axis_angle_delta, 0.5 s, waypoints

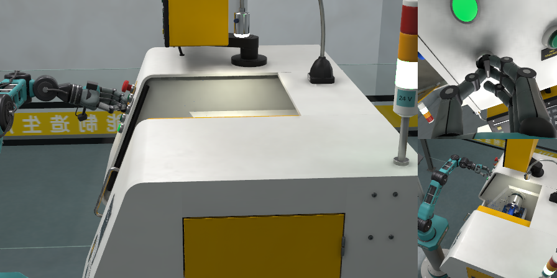R 367 571 1243, 95 11 -28, -2 95 31, 2, tips 0 -8 121, 19 8 123, 0 8 124, -19 -1 120. Camera 529 -1418 1871, 5 94 -35, 100 -5 -1

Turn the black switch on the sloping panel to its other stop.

position: -0.1 0.7 -0.1; rotation: -0.93 -0.01 0.37 50.8; gripper: 0.0; thumb: 0.0 1.4 -0.7; index: 0.0 -0.9 -0.4; middle: 0.0 -1.0 -0.5; ring: 0.0 0.0 0.0
